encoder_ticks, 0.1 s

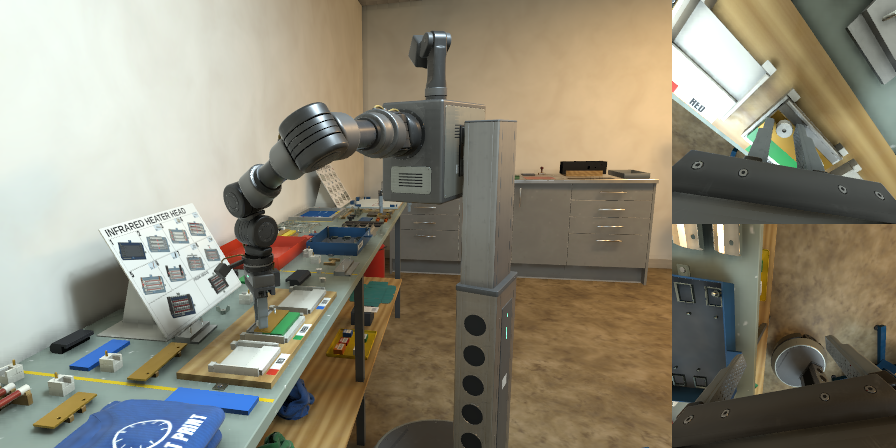R joints 111 65 -126 118 -71 0 9, 411 -443 148, 0 0 -100, -75 -66 0, 110. L joints 80 102 -111 115 -60 -11 -24, 217 594 55, 0 0 -100, 83 -56 0, 29. Torso joints 836. Base. Camera -497 1322 461, 56 -81 -18, -83 -56 -2
3310,2786,612,3392,1241,2044,2150,110,2955,3206,780,3361,1363,1923,1773,29,836,0,0,2048

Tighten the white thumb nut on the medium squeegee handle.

3312,2786,612,3393,1239,2046,2150,110,2958,3207,780,3361,1360,1924,2086,29,835,0,0,2048
